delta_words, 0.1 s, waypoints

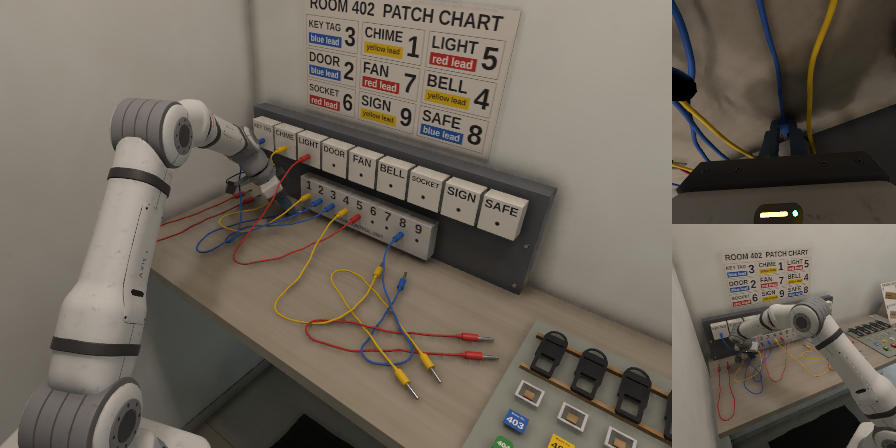R -106 590 1001, 48 86 15, -29 -1 96, 13. Camera 608, 1 53 85, 100 -2 0

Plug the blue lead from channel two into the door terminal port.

R left 4 up 1 near 2 tipaway 0 close 13
